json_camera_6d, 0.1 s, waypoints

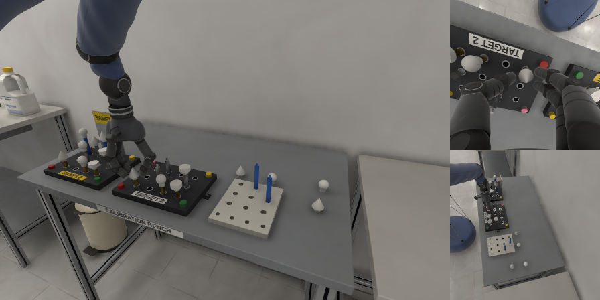R -282 62 745, 0 88 47, -99 -8 15, 35, tips 0 -29 176, 15 28 178, -15 29 179. Base. Camera 462, -2 -89 -45
{"arm": {"position": [-0.282, 0.062, 0.745], "rotation": [-0.167, 0.463, -0.871, -0.986, -0.077, 0.148], "gripper": 0.035, "thumb": [0.000, -0.029, 0.176], "index": [0.015, 0.028, 0.178], "middle": [-0.015, 0.029, 0.179]}, "base": [0.000, 0.000, 0.000]}

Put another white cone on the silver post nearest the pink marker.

{"arm": {"position": [-0.255, 0.019, 0.730], "rotation": [-0.167, 0.450, -0.877, -0.986, -0.073, 0.150], "gripper": 0.035, "thumb": [0.000, -0.029, 0.176], "index": [0.015, 0.028, 0.178], "middle": [-0.015, 0.030, 0.179]}, "base": [0.000, 0.000, 0.000]}
